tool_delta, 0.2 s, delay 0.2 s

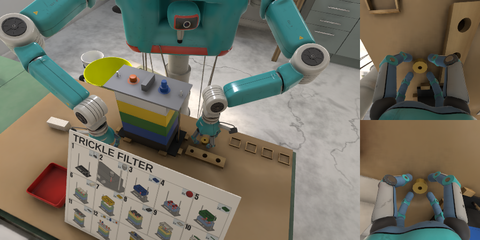R -229 668 409, 0 100 -1, 74 0 68, 46, tips 0 -30 123, 30 0 123, 0 30 123, -29 0 123. L 129 667 471, 0 100 -1, 35 0 -94, 46, tips 0 30 123, 30 0 123, 0 -30 123, -29 0 123. Base. Camera 702, 4 76 65, 100 -5 0

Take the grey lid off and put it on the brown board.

R499501439500500507500t500501500i500500500m500500500r499500500 L508504438499500506500t500500500i500500500m500500500r500500500 B500500500
